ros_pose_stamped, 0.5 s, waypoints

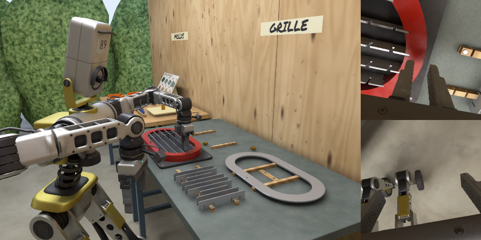R 328 -280 156, 0 0 -100, 0 -100 0, 110. L 371 298 84, 0 0 -100, 54 -84 0, 21. Base. Camera 589 -948 569, -18 95 -27, 98 18 -4
right_pose: {position: {x: 0.3283, y: -0.2798, z: 0.1558}, orientation: {x: 1.000, y: 0.000, z: 0.000, w: 0.000}}
right_gripper: {position: 0.1100}
left_pose: {position: {x: 0.3710, y: 0.2978, z: 0.0843}, orientation: {x: -0.960, y: -0.279, z: 0.001, w: 0.002}}
left_gripper: {position: 0.0211}
base: {forward: 0.0000, left: 0.0000, turn_left: 0.000}

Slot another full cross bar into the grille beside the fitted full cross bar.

right_pose: {position: {x: 0.3284, y: -0.2800, z: 0.1561}, orientation: {x: 1.000, y: 0.000, z: 0.000, w: 0.000}}
left_pose: {position: {x: 0.4453, y: 0.1632, z: 0.0680}, orientation: {x: -0.960, y: -0.279, z: -0.001, w: 0.001}}
